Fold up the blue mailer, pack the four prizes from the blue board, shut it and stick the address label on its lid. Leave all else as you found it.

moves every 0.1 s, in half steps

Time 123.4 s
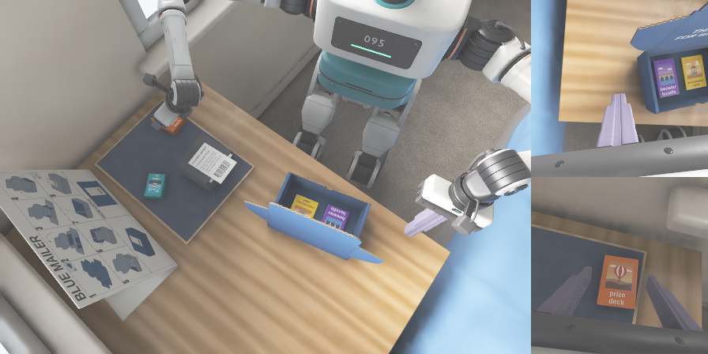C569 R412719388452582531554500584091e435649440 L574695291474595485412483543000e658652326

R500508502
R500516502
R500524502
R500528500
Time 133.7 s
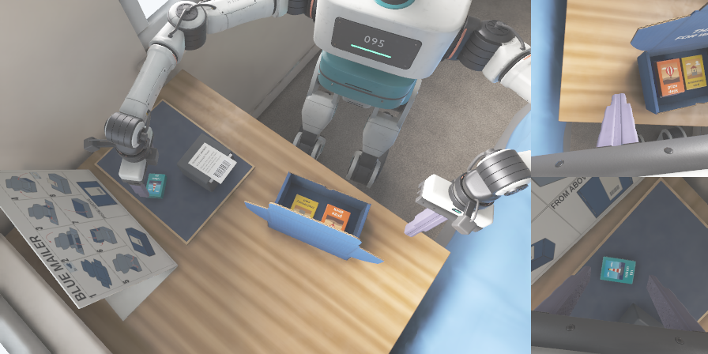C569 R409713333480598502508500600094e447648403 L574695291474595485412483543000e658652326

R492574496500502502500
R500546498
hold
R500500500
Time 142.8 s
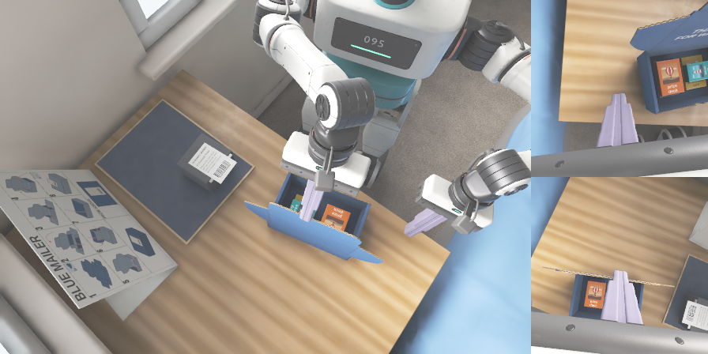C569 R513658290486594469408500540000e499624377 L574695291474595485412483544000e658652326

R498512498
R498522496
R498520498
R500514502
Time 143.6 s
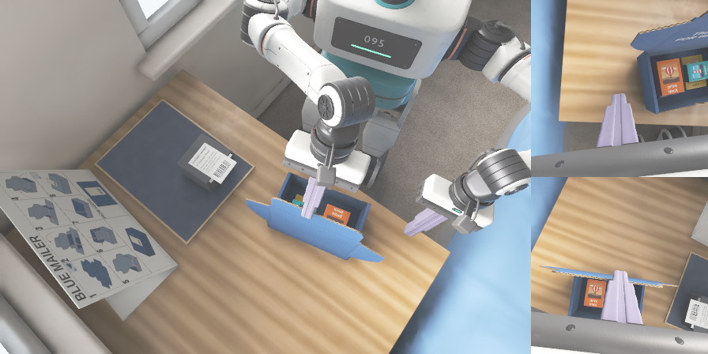C569 R513661293486594468408500540000e493624378 L574695291474595485412483543000e658652326

R510518524
R510522524
R510526524
R510532522
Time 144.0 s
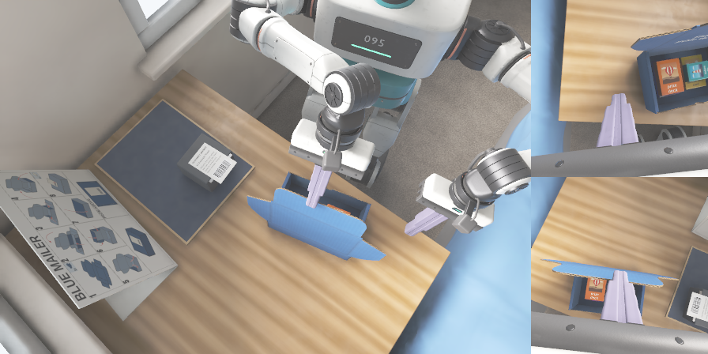C569 R516662299486593467409500540000e488623380 L574695291474595485412483544000e658652326

R508538520
R508546518e478506506
R506554516
R506548514
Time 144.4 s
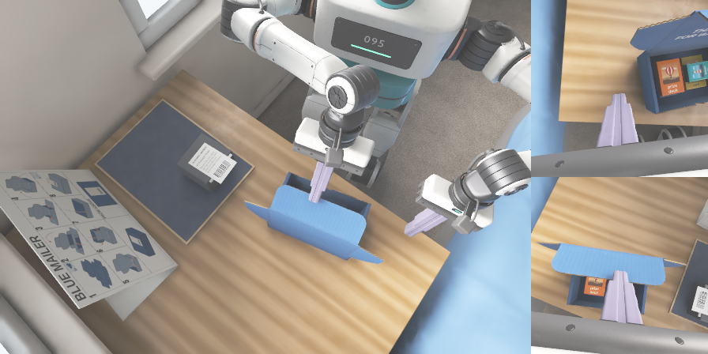C569 R518670303486594468408500540000e483624382 L574695291474595485412483543000e658652326

R506542512
R504540510
R502542504
R500542500
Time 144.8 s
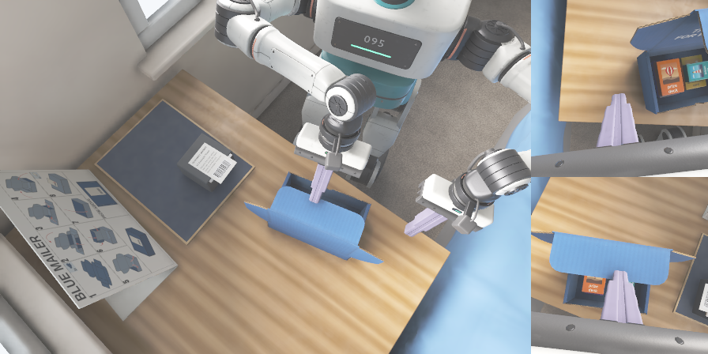C569 R519678305486594468408500540000e480626382 L574695291474595485412483543000e658652326

R498542496
R496540492
R494538488
R492538484
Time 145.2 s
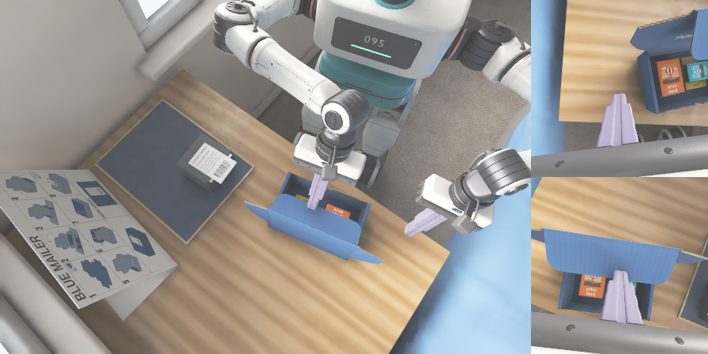C569 R518686303486594469408500540000e478630381 L574695291474595485412483543000e658652326

R490536480
R492528480 L500500498502500500500
R500504502 L496496488506500502500
R510482526 L492492478512500502500
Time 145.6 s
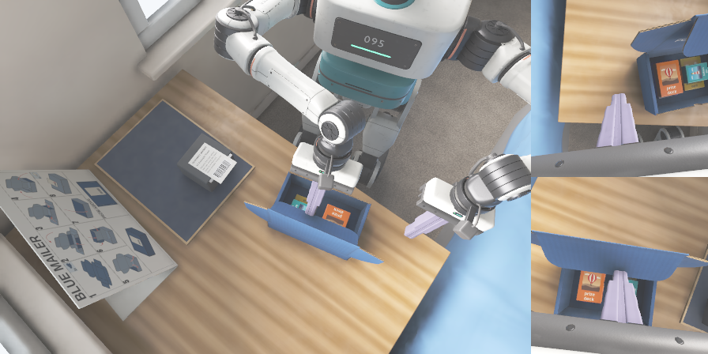C569 R518688302486594469408500540000e478633380 L573694289473596488412481543000e658652326

R517466542 L492490476516502502500
R513466548500500498500 L492490474516502504500
R479476550502498488500 L492490474516500504500
R443488551506494478500 L490490474514500502500
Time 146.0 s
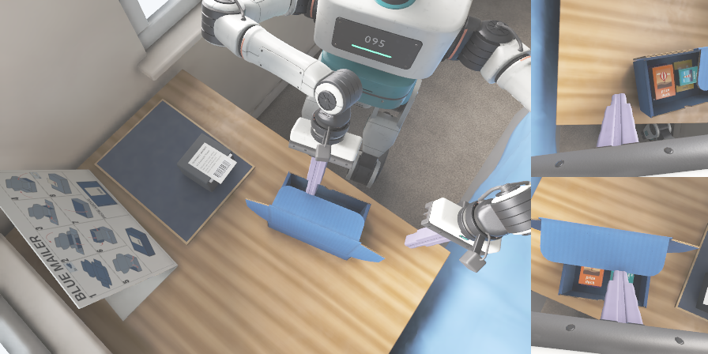C569 R516682313492595469408505539000e472629385 L572692283471596501413473541000e651652323

R421496547508494474500 L488490474514502502500
R415502542508494474500 L488488474514502504500
R410510528508494474500 L486490474512500504500
R406516514510496474500e451538545 L482494474510500502500
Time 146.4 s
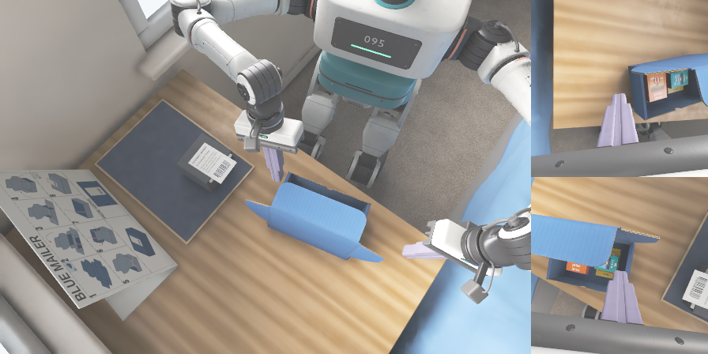C569 R496683320513596474409522535000e453637399 L568689277469594511414467538000e642651320

R406524500514498476500 L478496476506500500500
R408526490516498478500 L480498480502500500500
R420524475514498482500 L478500482
R435520463510500486500 L478502482
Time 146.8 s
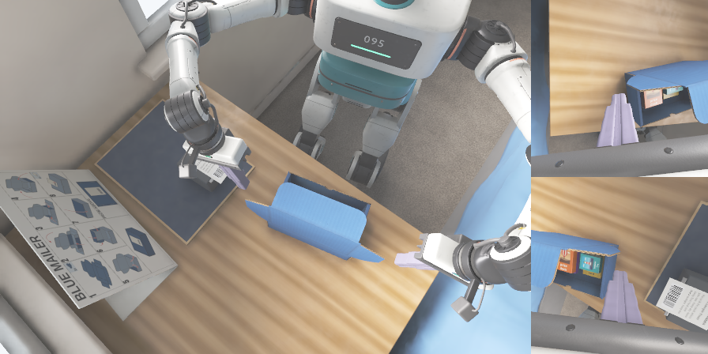C569 R477688316530594485413533537000e450644400 L563689273469594514414466538000e633649318

R465514451506500492500 L478502484
R491506442 L478502486
R501500460 L488500490
R502500486 L496500496
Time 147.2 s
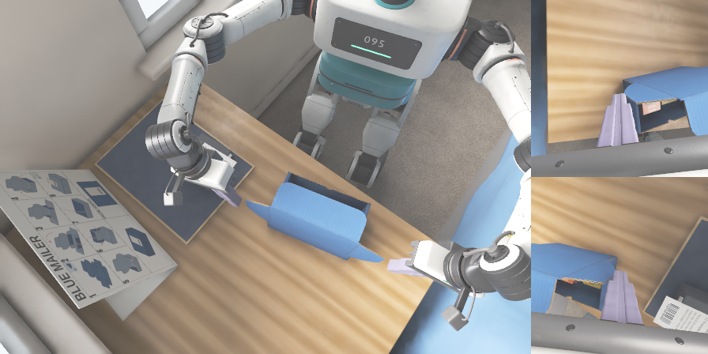C569 R474690307532594487414535538000e459645389 L560689270469594514414466538000e626648317

L500498500500500500500
hold
L500500500
R502500500 L498500502
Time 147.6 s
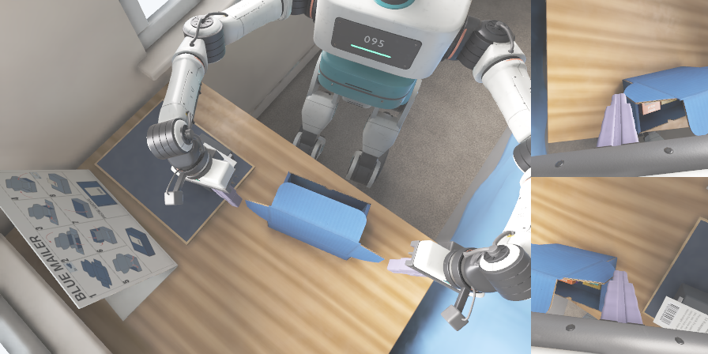C569 R474689307532594487414534538000e459645389 L560689271469594514414466538000e626648317

R510498500 L494500508
R518498500 L488500512
R518500498 L488500512
R514500498 L490500510
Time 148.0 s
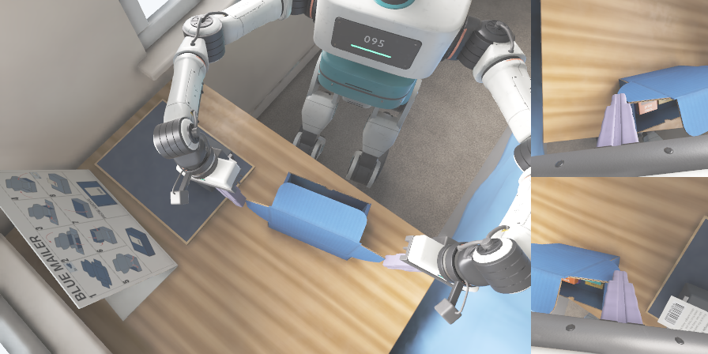C569 R477689307531594486414534538000e459645389 L558689273469594514414466538000e626649317

R514502504 L496500510
R516502510 L498502516
R518502514 L500502522
R522502518 L498502528
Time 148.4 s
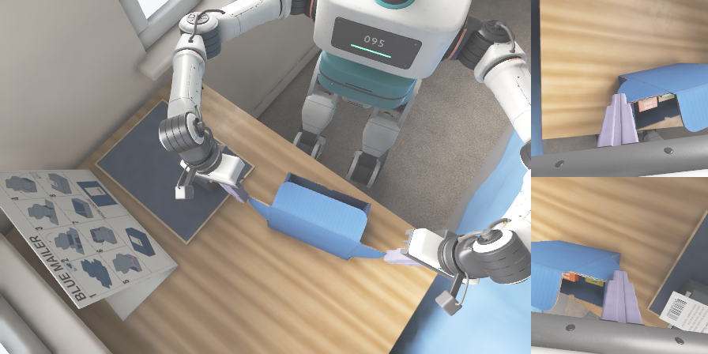C569 R479689310530594486414533538000e456645391 L559689275469594513414466538000e630649317

R530502521 L497502536e528500504
R536502523 L493502542
R542500517 L487500544
R544502511 L481502542
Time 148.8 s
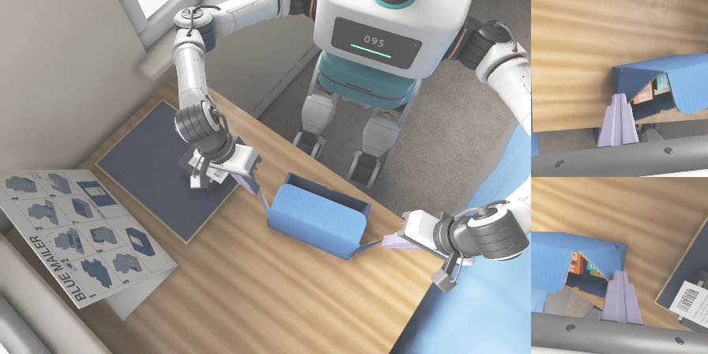C569 R486689315531594486414534538000e453646395 L558689285469594513414466538000e635649318

R544504505 L475502538
R544504501e504492498 L471504533
R544504495 L466504529
R536502489 L470502521
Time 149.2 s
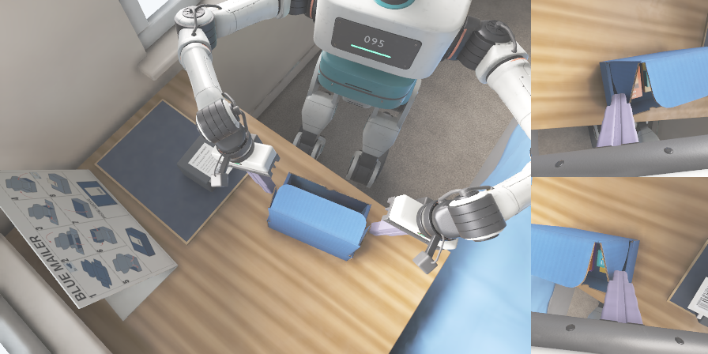C569 R495689315531594487414534538000e454644395 L551689291469594513414466538000e635649318

R498500494 L496500496
R458500501 L527500468
R442500497 L533502453
R448502483 L523502450
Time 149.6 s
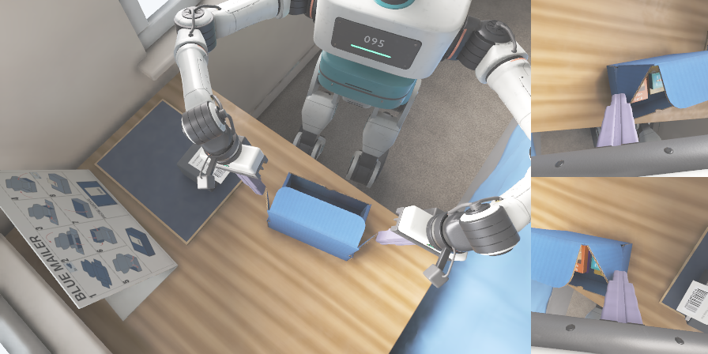C569 R487689314532594486414534538000e453645395 L556689284468594514414465538000e635650318

R473502464 L491500456
R497500452 L465500467
R505500466 L470500483
hold
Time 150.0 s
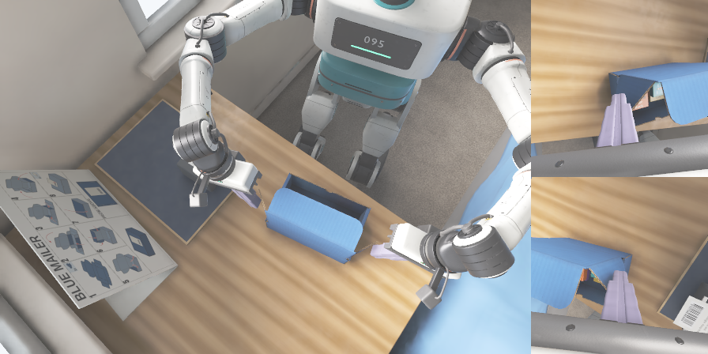C569 R486689307532594487414534538000e460645388 L552689278469594514414466538000e626649317

hold
hold
hold
R504500492500504500500 L488500494500502500500
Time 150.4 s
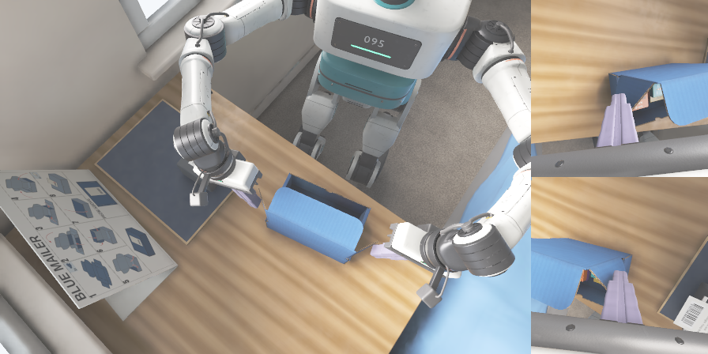C569 R486689307531594486414534538000e460645388 L552689278469594514414466538000e626649317

R510500484500508500500 L474500490500504500500
R516500484500506500500 L470500493500506500500
R518500490 L472500496
R518498494 L476500504500502500500
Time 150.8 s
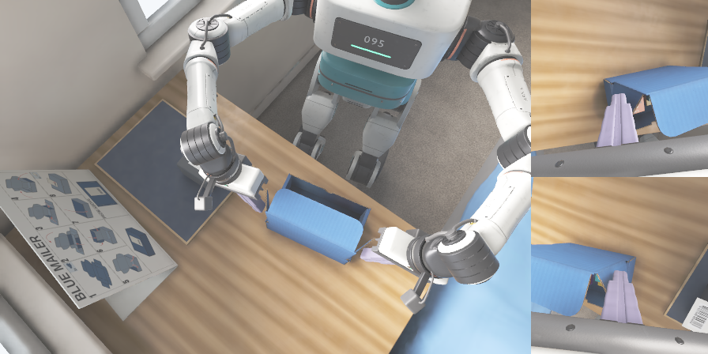C569 R488689304531594486415534541000e462644386 L546689277469594515415466540000e618648317

R516500496 L478500512
R516500496 L482500512
R514500500 L486500514
R518504514 L498504524500500502500
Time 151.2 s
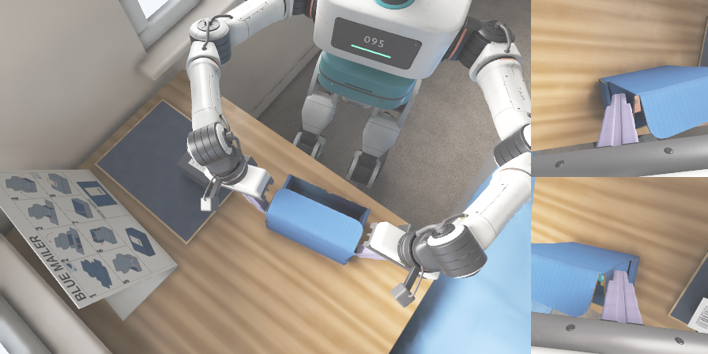C569 R491689304530594486415533541000e463644386 L543689279470594515415467541000e616647318

R523508532 L511508538
R527512538 L515514544
R525518538500500498500 L515518544
R525524536 L513524542
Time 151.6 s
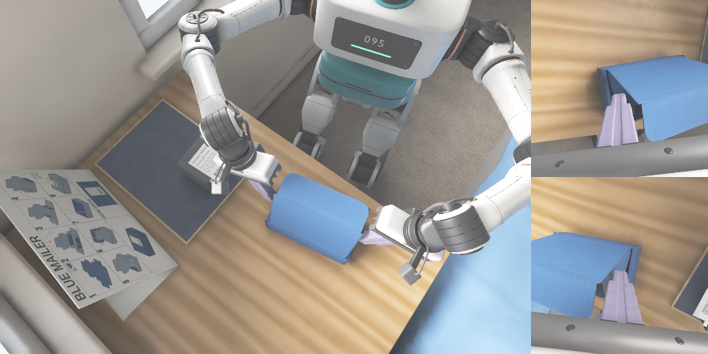C569 R495692312530594484415533542000e456645392 L547691287469594514415466541000e627650317

R525528534 L513530540e538510501
R523532532 L511534538e538512503
R522536528 L509538536
R520540524 L509542532
